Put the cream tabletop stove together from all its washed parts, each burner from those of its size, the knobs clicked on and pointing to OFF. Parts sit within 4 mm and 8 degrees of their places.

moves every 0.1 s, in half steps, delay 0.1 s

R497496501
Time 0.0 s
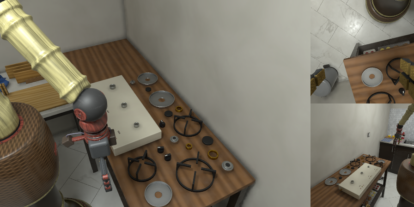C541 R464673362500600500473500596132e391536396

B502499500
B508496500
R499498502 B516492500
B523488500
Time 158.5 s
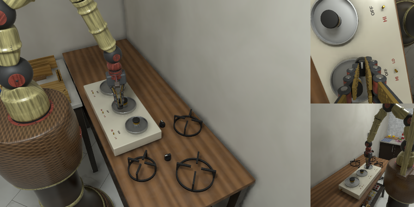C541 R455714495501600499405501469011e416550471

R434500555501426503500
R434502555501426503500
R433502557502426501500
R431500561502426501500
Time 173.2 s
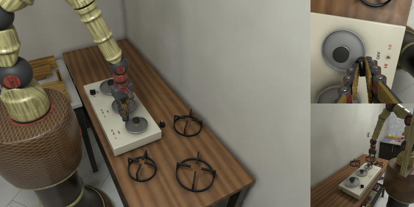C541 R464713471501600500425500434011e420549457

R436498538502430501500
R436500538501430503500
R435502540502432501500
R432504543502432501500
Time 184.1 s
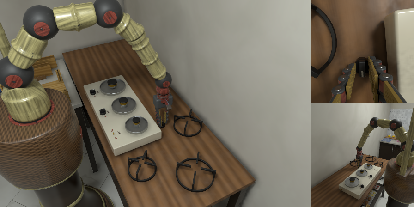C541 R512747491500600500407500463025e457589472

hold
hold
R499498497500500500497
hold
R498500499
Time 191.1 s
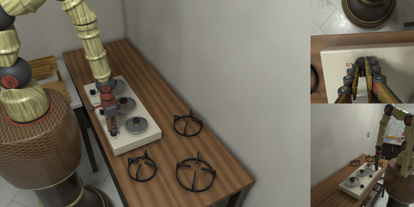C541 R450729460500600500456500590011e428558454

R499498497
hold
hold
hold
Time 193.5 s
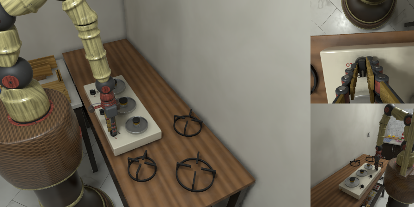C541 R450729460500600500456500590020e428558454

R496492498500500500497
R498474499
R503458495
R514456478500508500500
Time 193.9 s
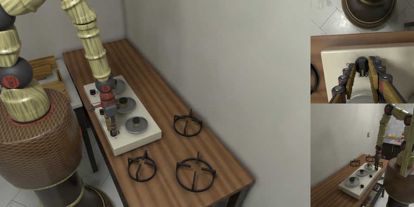C541 R451727460500600500456500590025e426557454

R527468458500518500500
R540486442500528500500
R548500435500536500500
R548508437500538500500
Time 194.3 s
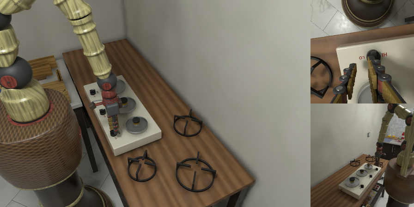C541 R456721452500600500467500594022e424552448

R544510440500540500500
R538512441498540499500
R538512441498538499500
R542516439498538499500
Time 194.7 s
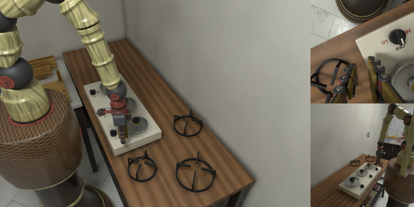C541 R466724439500600501496499600022e430556439

R545518438498538499500
R544524440498532499500
R538528450498524499500
R521534470498514499500
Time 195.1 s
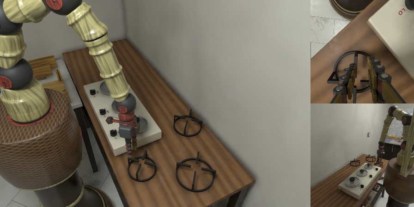C541 R476728425500600501523499597022e437562431

R506536489498506499500
R498532499
R497524501
R497512501
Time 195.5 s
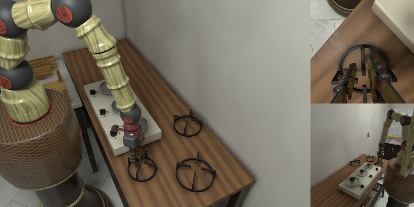C541 R479736421500600500529500596022e443569428

hold
hold
hold
hold
hold
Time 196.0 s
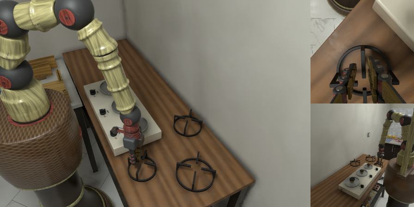C541 R479738421500600500529500596022e444570428

R498496504
hold
R496496503
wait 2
R497496501500500500478
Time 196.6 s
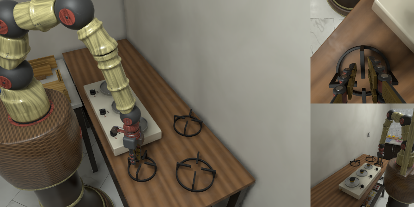C541 R479738422500600500529500596022e444570428

hold
hold
hold
hold
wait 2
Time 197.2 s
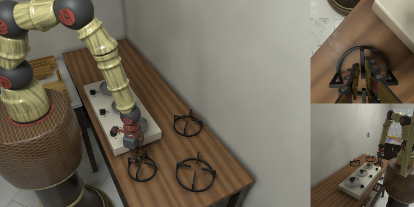C541 R479738422500600500529500596008e444570428

hold
hold
hold
R497494501
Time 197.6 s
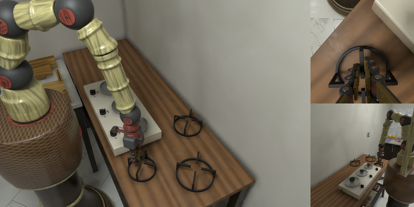C541 R479738422500600500529500596007e444570428

R497478501
R499456502
R499428506
R495408518
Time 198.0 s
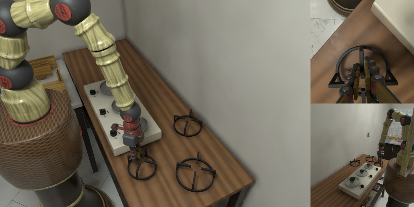C541 R479732422500600500529500596007e441567428

R493402535
R490410552
R488424569500502500500
R486436581
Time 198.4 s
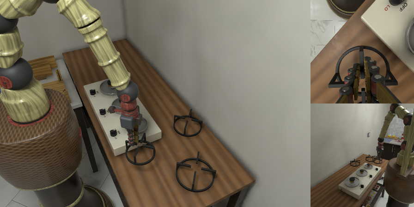C541 R478713430500600500529500596007e429553434

R485452592
R482464597
R483474600502502501500
R483478600
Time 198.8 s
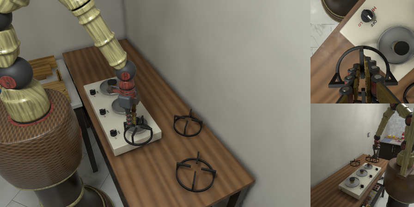C541 R475704450500600499530501595007e420546444

R483484600
R484492593
R486506577
R488522557
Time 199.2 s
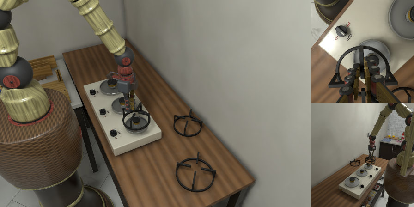C541 R472702471500600499531501595007e417545454

R493538530
R498548508
R496542498
R499526497501502498500
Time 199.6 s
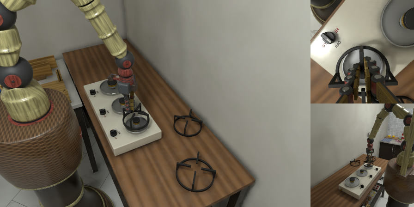C541 R471712477499600500531500595007e422550459

R496508498
R496498498
hold
hold
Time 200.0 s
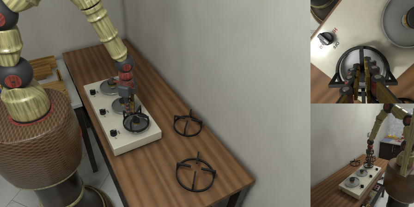C541 R470714477500600500532500595007e424552460

hold
hold
R500496496
hold
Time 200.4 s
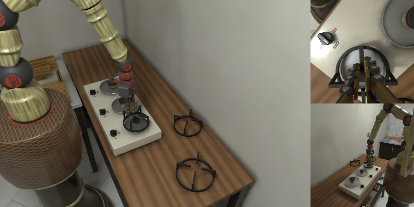C541 R471714477500600500532500595007e425552460

R498496495
hold
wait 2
R498496499
R498500499
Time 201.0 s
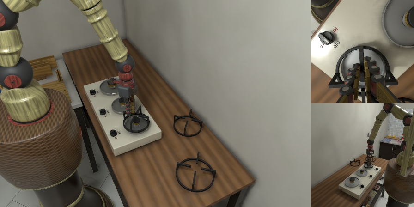C541 R471714476500600500532500595007e425552460

R496504498
R496506498
R499506497
R499506497
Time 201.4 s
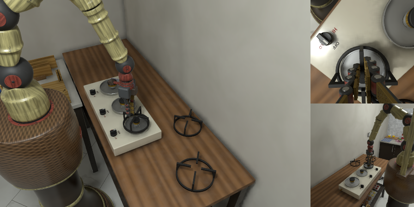C541 R470716476499600500532500595007e426553461

R499506497
R497504496
R497504496
R497506496
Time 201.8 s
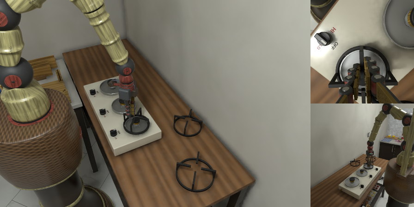C541 R470718476500600500532500595007e427555461

R498506499
R498506499
R499504497
R499508497
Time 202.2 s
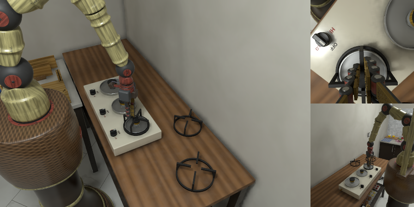C541 R470720476500600500532500595007e428556462

R499510497
R499496497
hold
hold
